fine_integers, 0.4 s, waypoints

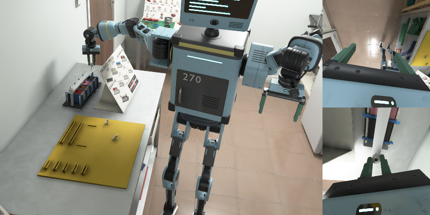R -210 -795 161, -1 0 -100, 50 -87 0, 22. L 479 355 506, 0 0 -100, 0 -100 0, 110. Base. Camera 1564 244 1130, -81 -24 -54, -33 94 7
-21039,-79482,16079,-30324,-8112,150,2214,47881,35496,50586,31413,16,7,11000,0,0,0

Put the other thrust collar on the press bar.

-20915,-79473,15543,-30324,-8115,99,0,47883,35444,50580,31416,16,9,11000,7,1,1
